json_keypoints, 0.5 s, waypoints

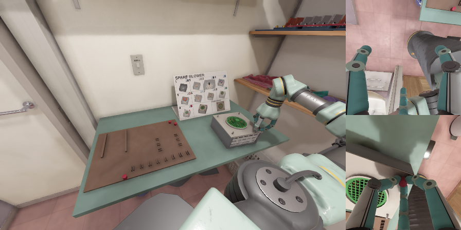R 122 -705 107, 1 -2 -100, -78 63 -2, 10, tips 0 -14 145, 11 7 145, -9 7 145. L 319 268 346, 0 0 -100, 22 -98 0, 142, tips 0 82 147, 71 -41 147, -71 -41 147. Base. Head -42 36. Camera 86 -56 526, 60 -54 -59, -67 -74 0
{"right": {"points": [120.8, -703.0, 226.6, 133.4, -714.4, 106.9, 110.2, -695.5, 106.4], "thumb": [0.0, -14.5, 145.4], "index": [10.8, 6.9, 145.2], "middle": [-9.4, 6.9, 144.9]}, "left": {"points": [319.0, 267.8, 466.0, 336.2, 188.7, 345.9, 301.1, 346.9, 346.1], "thumb": [0.0, 82.0, 146.6], "index": [71.1, -41.0, 146.5], "middle": [-71.1, -41.0, 146.5]}, "base": [0.0, 0.0, 0.000], "head": [-0.731, 0.628]}

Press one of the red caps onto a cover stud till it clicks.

{"right": {"points": [121.6, -705.0, 234.6, 135.2, -716.0, 114.6, 108.4, -694.0, 114.6], "thumb": [0.0, -17.7, 145.9], "index": [13.3, 8.4, 145.8], "middle": [-12.0, 8.3, 145.4]}, "left": {"points": [319.4, 265.1, 466.0, 335.7, 185.7, 346.0, 301.9, 344.2, 346.0]}, "base": [0.0, -0.3, 0.000]}
